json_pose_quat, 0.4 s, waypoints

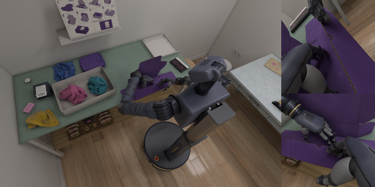R 364 -28 883, -4 68 -74, 100 1 -4, 65, tips 16 13 127, 21 90 128, 4 94 125, -13 94 122, -28 95 106. L 481 59 815, 2 -3 -100, 2 100 -3, 96, tips 16 12 123, 21 -106 124, 3 -108 125, -13 -107 121, -28 -104 102. Base. Camera -191 564 2001, 44 -29 -85, -47 -88 6
{"right": {"position": [0.364, -0.028, 0.883], "rotation": [0.271, -0.659, -0.659, -0.242], "gripper": 0.065, "thumb": [0.016, 0.013, 0.127], "index": [0.021, 0.090, 0.128], "middle": [0.004, 0.094, 0.125], "ring": [-0.013, 0.094, 0.122], "little": [-0.028, 0.095, 0.106]}, "left": {"position": [0.481, 0.059, 0.815], "rotation": [0.009, 0.011, 1.000, -0.013], "gripper": 0.096, "thumb": [0.016, 0.012, 0.123], "index": [0.021, -0.106, 0.124], "middle": [0.003, -0.108, 0.125], "ring": [-0.013, -0.107, 0.121], "little": [-0.028, -0.104, 0.102]}, "base": [0.000, 0.000, 0.000]}

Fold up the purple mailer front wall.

{"right": {"position": [0.388, -0.016, 0.870], "rotation": [0.193, -0.693, -0.672, -0.177], "gripper": 0.038, "thumb": [0.016, 0.020, 0.123], "index": [0.021, 0.081, 0.125], "middle": [0.004, 0.085, 0.125], "ring": [-0.013, 0.089, 0.122], "little": [-0.028, 0.091, 0.108]}, "left": {"position": [0.478, 0.065, 0.802], "rotation": [0.000, 0.014, 1.000, 0.007], "gripper": 0.087, "thumb": [0.014, 0.008, 0.123], "middle": [0.007, -0.087, 0.127], "ring": [-0.013, -0.106, 0.122], "little": [-0.028, -0.105, 0.102]}}
